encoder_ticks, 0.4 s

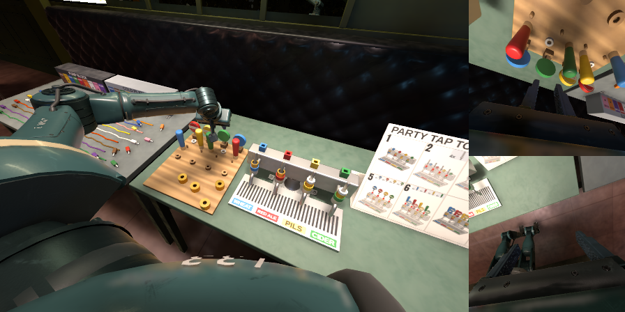R joints 9 111 12 121 -61 97 -147, 309 -368 384, 0 0 -100, 0 -100 0, 110. L joints 71 63 -85 93 48 -60 -116, 577 406 153, 54 21 -81, -36 93 0, 31. Torso joints 436. Base. Head 32 45. Camera 99 43 586, 60 37 -71, 52 -85 0
2149,3309,2189,3426,1354,3148,381,110,2859,2763,1084,3108,2599,1368,728,31,436,0,0,2048,2407,2560

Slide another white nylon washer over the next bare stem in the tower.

2147,3310,2190,3425,1354,3147,380,110,2780,2783,1069,3129,2437,1539,757,31,436,0,0,2048,2407,2560
